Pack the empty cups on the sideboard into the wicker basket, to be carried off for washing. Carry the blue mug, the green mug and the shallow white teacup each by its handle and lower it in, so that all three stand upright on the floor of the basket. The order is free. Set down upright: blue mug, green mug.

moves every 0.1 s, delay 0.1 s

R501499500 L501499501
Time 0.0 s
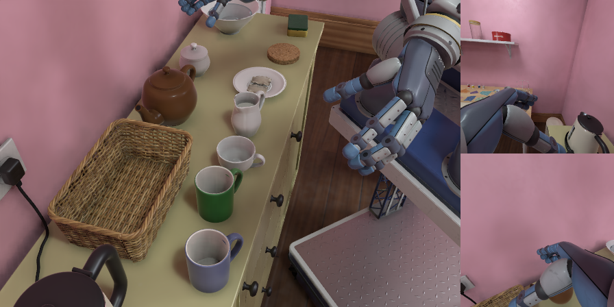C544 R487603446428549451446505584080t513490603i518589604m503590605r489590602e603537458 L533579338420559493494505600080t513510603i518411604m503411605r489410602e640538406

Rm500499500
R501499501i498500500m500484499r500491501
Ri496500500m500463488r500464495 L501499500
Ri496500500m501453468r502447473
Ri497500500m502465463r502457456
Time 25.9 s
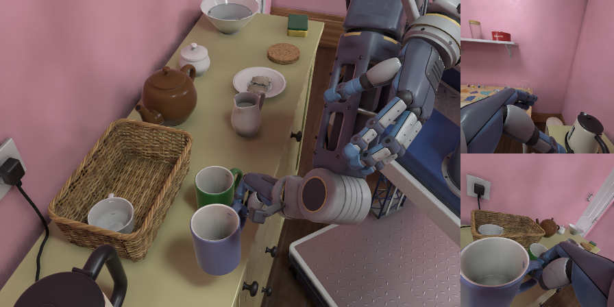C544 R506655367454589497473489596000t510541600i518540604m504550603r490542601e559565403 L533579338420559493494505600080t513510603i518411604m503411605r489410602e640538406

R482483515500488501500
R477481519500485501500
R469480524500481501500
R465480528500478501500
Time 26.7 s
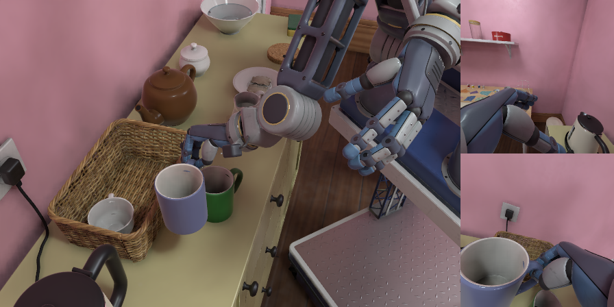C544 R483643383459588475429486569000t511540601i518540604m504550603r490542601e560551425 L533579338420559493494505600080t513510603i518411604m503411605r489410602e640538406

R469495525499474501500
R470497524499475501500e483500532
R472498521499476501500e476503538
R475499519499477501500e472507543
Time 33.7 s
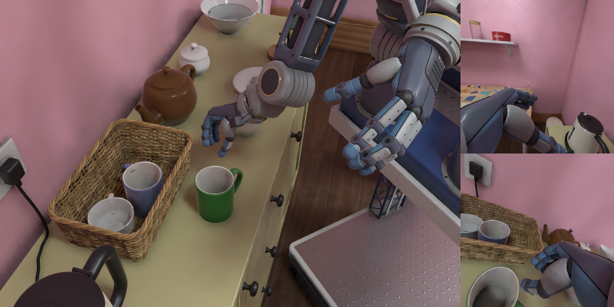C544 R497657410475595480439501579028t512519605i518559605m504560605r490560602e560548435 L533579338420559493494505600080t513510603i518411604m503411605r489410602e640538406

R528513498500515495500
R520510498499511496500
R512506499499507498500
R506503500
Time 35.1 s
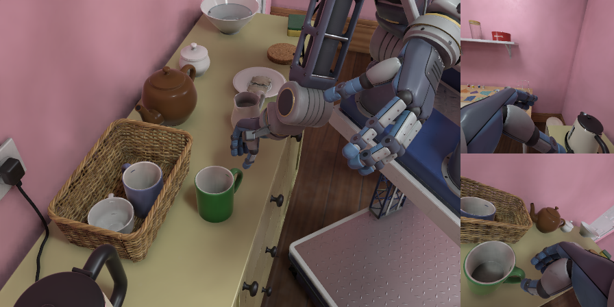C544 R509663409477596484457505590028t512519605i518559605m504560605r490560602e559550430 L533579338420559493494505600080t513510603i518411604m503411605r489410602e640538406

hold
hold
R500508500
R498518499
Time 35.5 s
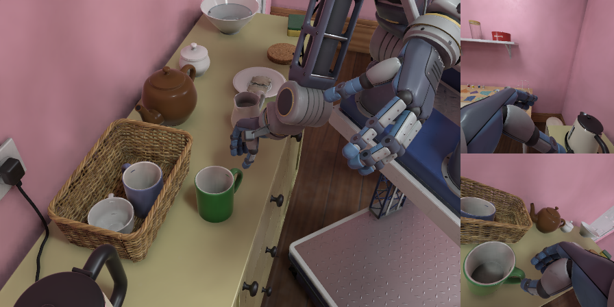C544 R508663410477596484457505590028t512519605i518559605m504560605r490560602e559550430 L533579338420559493494505600080t513510603i518411604m503411605r489410602e640538406

R497524498
R498523498
R499518498
R499512499
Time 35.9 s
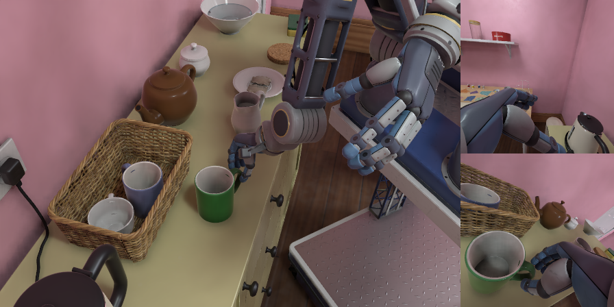C544 R507673409477596484457505590028t512519605i518559605m504560605r490560602e553555425 L533579338420559493494505600080t513510603i518411604m503411605r489410602e640538406

R499506500
hold
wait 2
Rt500506500i500495500m500495500r500495500
hold
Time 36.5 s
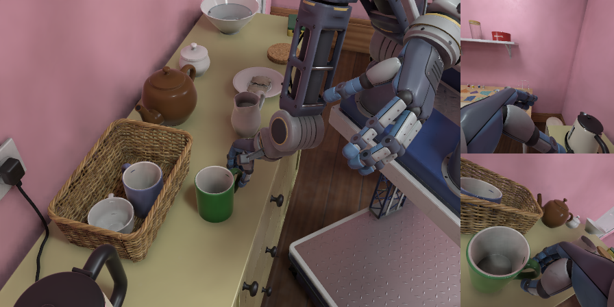C544 R507676408477596484457505590028t512519605i518559605m504560605r490560602e550558423 L533579338420559493494505600080t513510603i518411604m503411605r489410602e640538406

Ri500494500m500495500r500495500
Rt500504500i500494500m500501500r500495500
Rt500504500i500494500r500495500
Rt500504500i500494500r500495500
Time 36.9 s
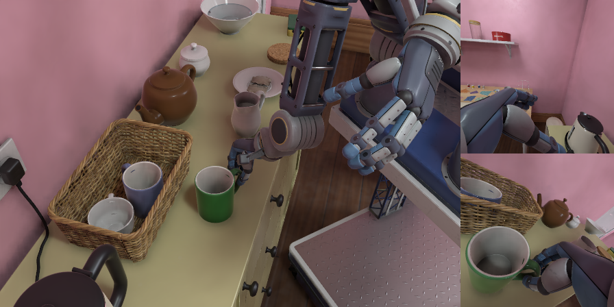C544 R507676408477596484457505590016t512525605i518553606m504555605r490554602e550558423 L533579338420559493494505600080t513510603i518411604m503411605r489410602e640538406

Rt500505500i500494500r500495500
Rt500505500i500494500r500495500
Rt500505500i500494500r500495500
Rt500505500r500495500
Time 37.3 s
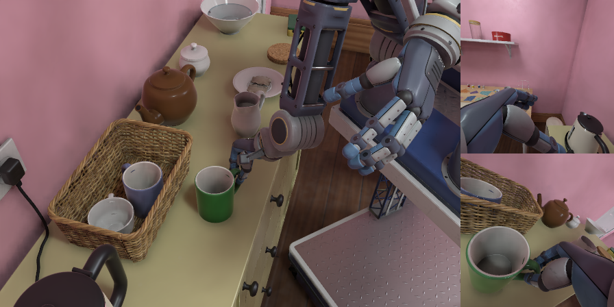C544 R507676408477596484457505590008t513530605i518546606m504557605r489548602e550557423 L533579338420559493494505600080t513510603i518411604m503411605r489410602e640538406

Rt500502500r500498500
Rt502517493i499489496m500495499
Rt505532482i498481490m500491496
Rt507539473i497475485m500488495
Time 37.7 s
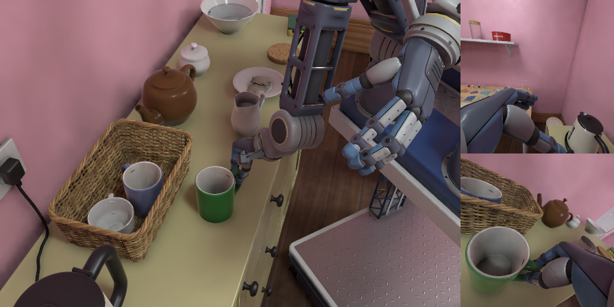C544 R507676408477596484457505590005t512532605i518544606m504556605r489544602e550558423 L533579338420559493494505600080t513510603i518411604m503411605r489410602e640538406

R501496500t507533477i497475485
R501490500t507529481m500490496
R501483500500500501500t508526483i497475486
R501477501502500503500i497475485r501494497
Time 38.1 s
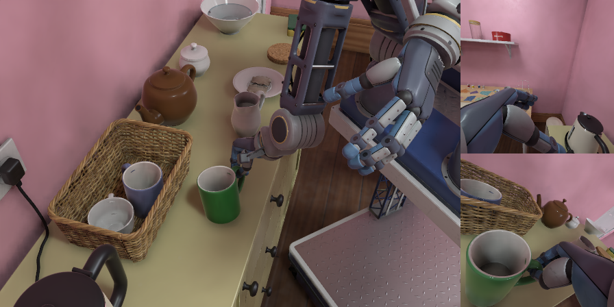C544 R507674408477596484457505590000t510542600i518542605m503552604r489544602e551557424 L533579338420559493494505600080t513510603i518411604m503411605r489410602e640538406

R502472501504500506500r501493497
R502466499505500508500
R502466499505500509500
R502470500505500509500
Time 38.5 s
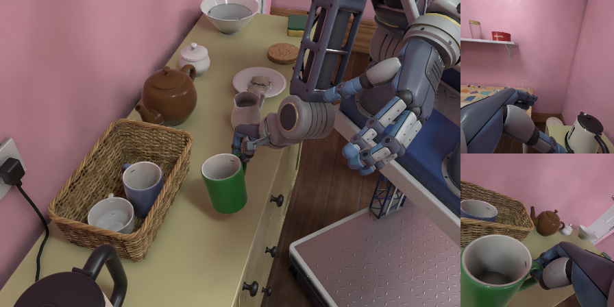C544 R507663408470595489457497590000t510542600i518540604m503551603r489543601e558552426 L533579338420559493494505600080t513510603i518411604m503411605r489410602e640538406

R502480500503500506500t510526484i497478487r501496498
R501490500501501503500
hold
hold
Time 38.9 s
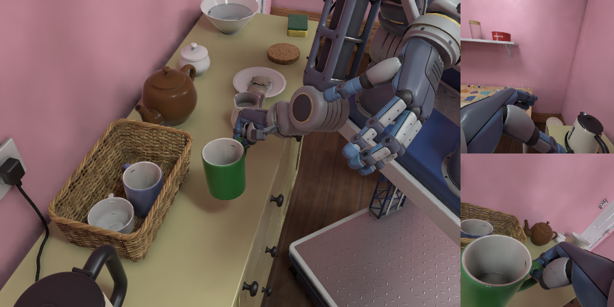C544 R507654408462592494458488590000t510541600i518540605m503551603r489543601e563549427 L533579338420559493494505600080t513510603i518411604m503411605r489410602e640538406

Rt510525483i497476485
R498496501500497501500
R495493502500493501500
R490489504499490501500t511525484i497478486r501495498
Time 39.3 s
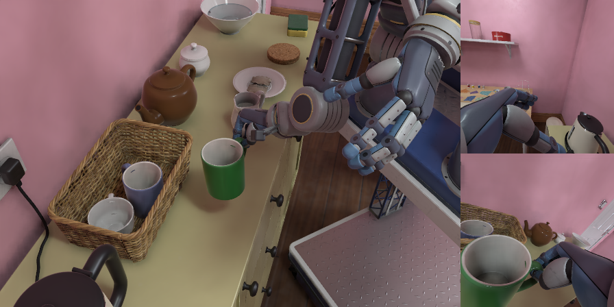C544 R506654408462592494457488590000t510542600i518540604m503551603r489543601e563549427 L533579338420559493494505600080t513510603i518411604m503411605r489410602e640538406

R486485505499486501500
R481482506499481501500
R477479507500476501500
R475480508500474501500t511525485i497479487m501493496r501497499
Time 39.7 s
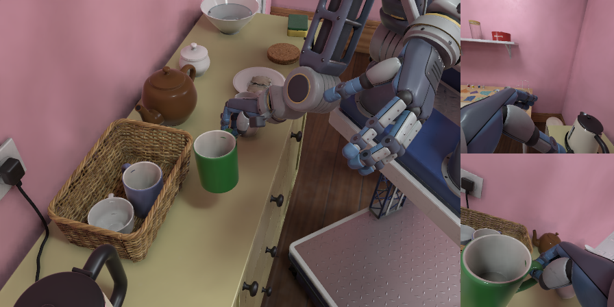C544 R500649410463592486440488579000t510541600i518539604m503550603r489542601e567545434 L533579338420559493494505600080t513510603i518411604m503411605r489410602e640538406

R474483508499473502500
R475488508499473502500
R476491507499474501500
R477494507499476501500e487501522
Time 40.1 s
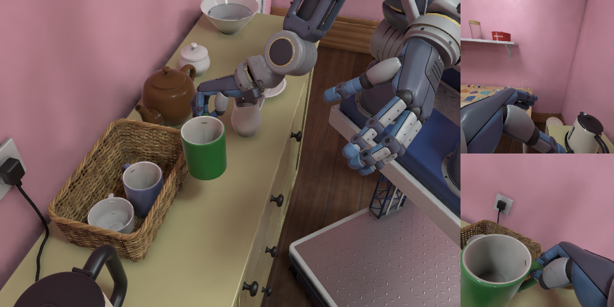C544 R489642412469591473414486549000t510541600i518539604m504550603r489542601e570542443 L533579338420559493494505600080t513510603i518411604m503411605r489410602e640538406

R478496507499477501500e481503528
R479496507499478501500e478506533
R479496505499479501500t512524485r501496498e477509538
R479497505498479501500e474514545
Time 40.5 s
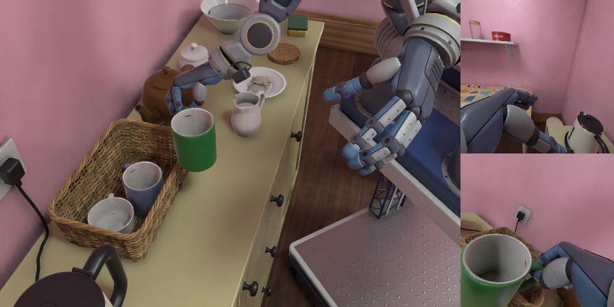C544 R479641415480591464402485516000t510541600i518539604m504550603r489542601e563543454 L533579338420559493494505600080t513510603i518411604m503411605r489410602e640538406

R478497505498478500500e470520555
R476497505498476500500e465532569
R473497506497474501500
R472498507497473501500t512524485r501495497
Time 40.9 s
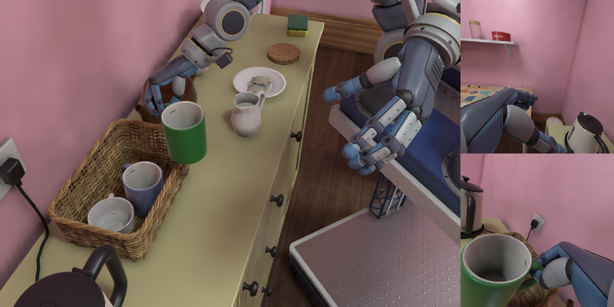C544 R470641417493591459403485483000t511541600i518539604m504550603r489542601e551552476 L533579338420559493494505600080t513510603i518411604m503411605r489410602e640538406

R473499507497475501500
R475501506497477501500
R478503505498480501500
R482503505498483500500
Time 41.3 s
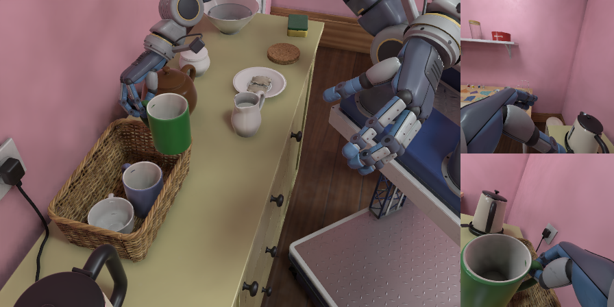C544 R459642420508590457416483449000t511541600i518539604m504550603r489541601e536579503 L532579339420559493494505600080t513510603i518411604m503411605r489410602e640538406

R486503503499486500500
R489502502499489500500m500493496r502494497
R493501500499491499500
R497500501
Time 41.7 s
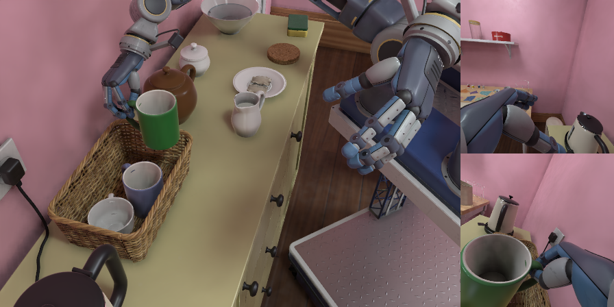C544 R452644421516590459429481432000t511541600i518539604m504550602r490541600e527596506 L532579339420559493494505600080t513510603i518411604m503411605r489410602e640538406

hold
hold
hold
hold
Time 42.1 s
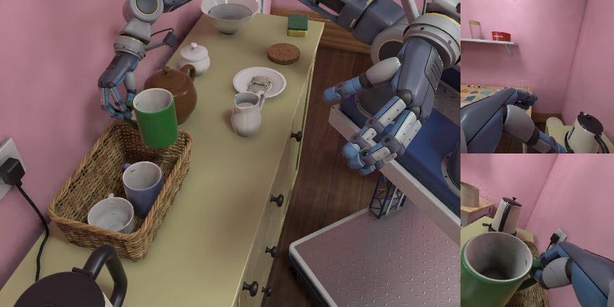C544 R451644422518589459432481429000t511541600i518539604m504550602r490541600e526599505 L533579339420559493494505600080t513510603i518411604m503411605r489410602e640538406

R501498500
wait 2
R502498499
hold
R501498500
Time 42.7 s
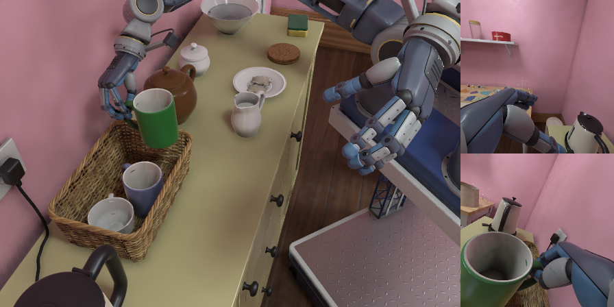C544 R451644421518589459432481429000t511541600i518539604m504550602r490541600e526599505 L532579339420559493494505600080t513510603i518411604m503411605r489410602e640538406

hold
hold
R501502500500499501500
R500509500500499503500
R500519501500499504500
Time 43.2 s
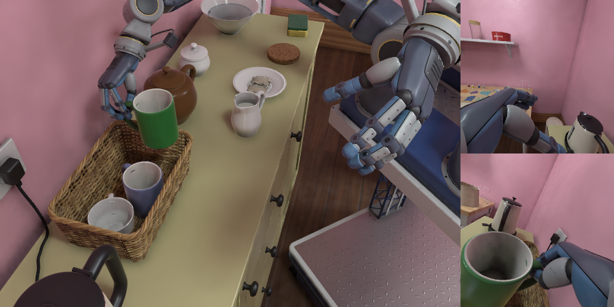C544 R451645421518589459432481429000t511541600i518539604m504550602r490541600e526599505 L532579339420559493494505600080t513510603i518411604m503411605r489410602e640538406

R500528501
R501534500500499501500t512524485i497478486m500492496r500494496
R501537500
R501534500
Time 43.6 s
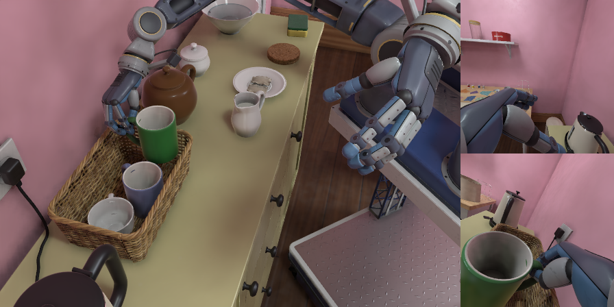C544 R451657421515590459434478428000t511541601i518538604m504550602r490541600e524606507 L532579339420559493494505600080t513510603i518411604m503411605r489410602e640538406

R501530500
R501524500m501493497r502496498
R501519501
R501512501e499512501
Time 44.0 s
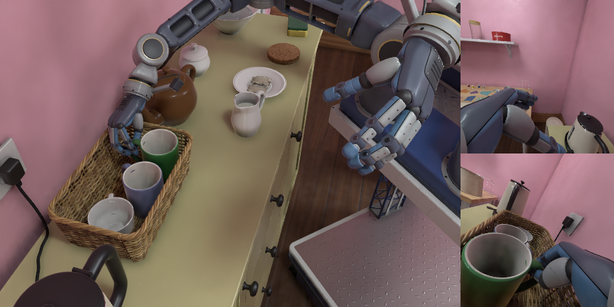C544 R451671421515590459434478428000t511541601i518538604m503549602r489540599e522615507 L532579339420559493494505600080t513510603i518411604m503411605r489410602e640538406

R501506500
R501502500
hold
hold
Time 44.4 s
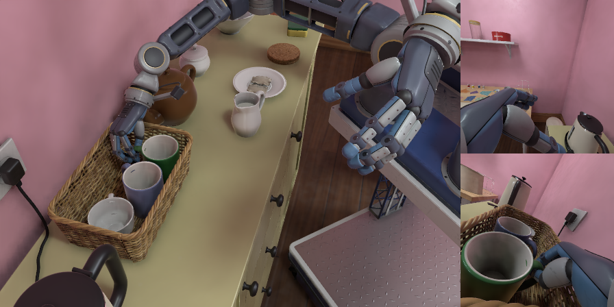C544 R451675421514590459434478428000t511541601i518538604m504549602r490541600e522618507 L532579339420559493494505600080t513510603i518411604m503411605r489410602e640538406

Rt512523486i497479488m500493496r501495497
R501499500500500500500t506512494i498490495m500497498r500498499
Rt500499500i500500499m500501500r500501500
Rt500498500i500502499m500503500r500503500
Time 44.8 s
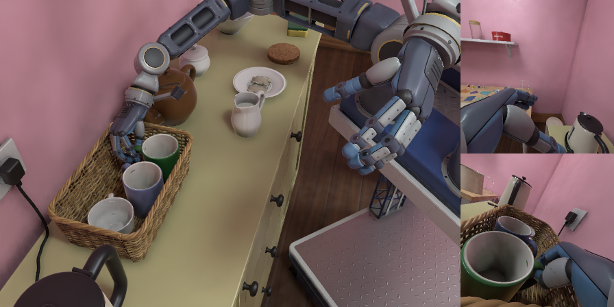C544 R451675421514590459434478428000t511541601i518539604m504549602r490541600e522618507 L532579339420559493494505600080t513510603i518411604m503411605r489410602e640538406

R501499501t500496500i500504500m500504500r500505500
Rt501486502i500516501m500511501r499515502
Rt502480503i501516501m499511502r500516502
R501499500t502484503i499513501m499506502r500513501
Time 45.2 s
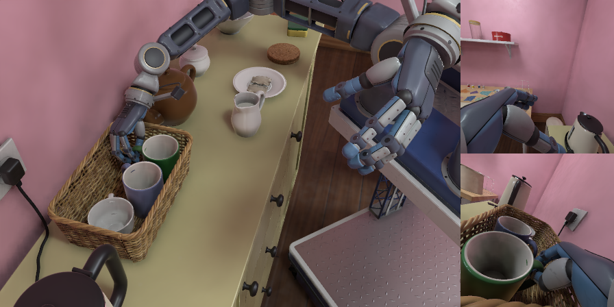C544 R451675421514590459434478428000t510537601i519544604m504555603r490547600e522618507 L532579339420559493494505600080t513510603i518411604m503411605r489410602e640538406

Rt501492502i499506501m499499502r500505501
Ri499503501
Rt501499501
hold
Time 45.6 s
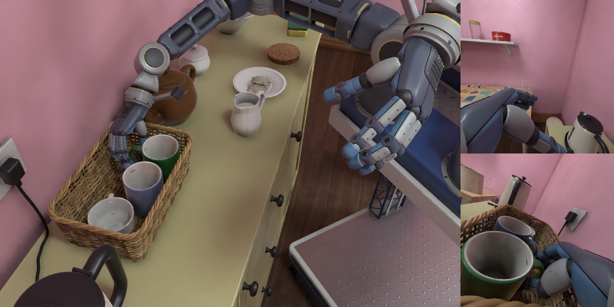C544 R451675421515590459434478428025t512521604i518558605m503559605r490559602e522618507 L532579339420559493494505600080t513510603i518411604m503411605r489410602e640538406

hold
R500489503
R499478506
R498466509
R500459509
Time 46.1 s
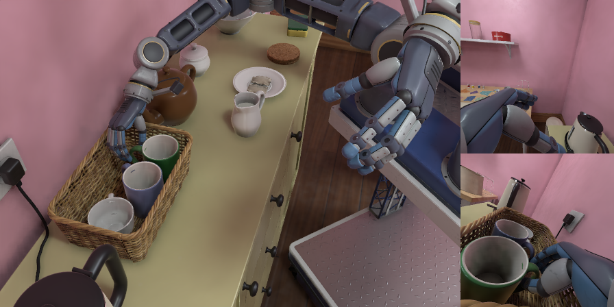C544 R451671423514590459434478428025t513520605i518558605m503559605r490559602e523616508 L532579339420559493494505600080t513510603i518411604m503411605r489410602e640538406

R507454507
R516453506
R527457507
R536464508e527473519
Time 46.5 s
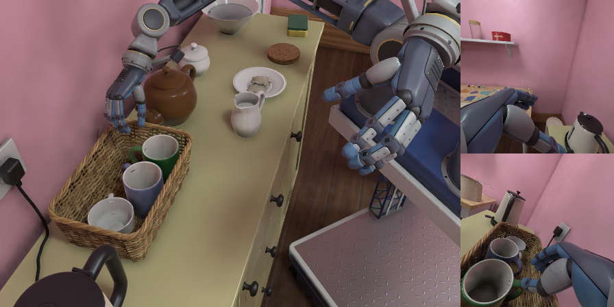C544 R452655426514590459434478428025t513520605i518558605m503559605r490559602e528604510 L532579339420559493494505600080t513510603i518411604m503411605r489410602e640538406

R535471508e527477518
R530476507e524479513
R524480505500500500500e519484509
R519485504
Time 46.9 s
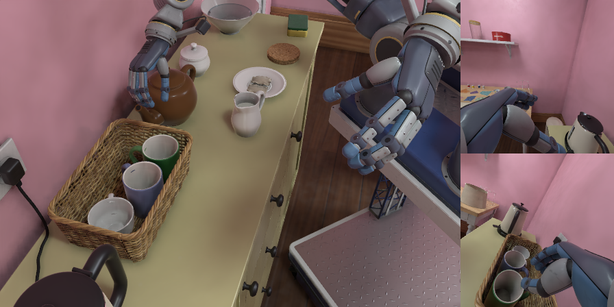C544 R467640429514590459434478428025t513520605i518558605m503559605r490559602e539592517 L533579338420559493494505600080t513510603i518411604m503411605r489410602e640538406

R511491502
hold
R502499500
hold
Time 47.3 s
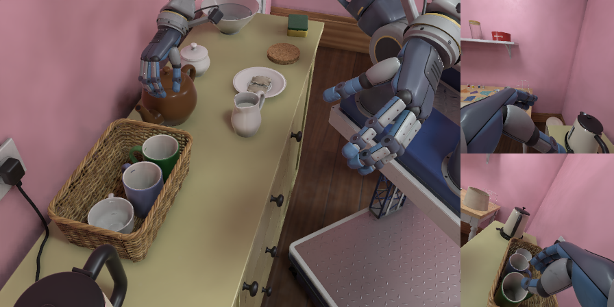C544 R472636430514590459434478428025t513520605i518558605m503559605r490559602e543589519 L532579338420559493494505600080t513510603i518411604m503411605r489410602e640538406

hold
hold
hold
hold
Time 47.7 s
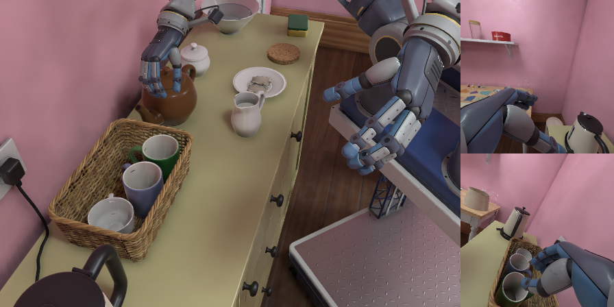C544 R472636430514590459434478428025t513520605i518558605m503559605r490559602e543589519 L532579339420559493494505600080t513510603i518411604m503411605r489410602e640538406

hold
hold
hold
hold
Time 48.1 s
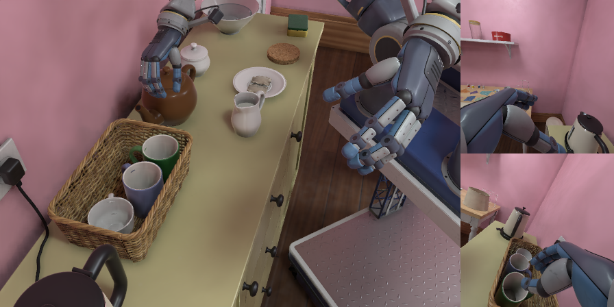C544 R472636430514590459434478428025t513520605i518558605m503559605r490559602e543589519 L532579339420559493494505600080t513510603i518411604m503411605r489410602e640538406

done
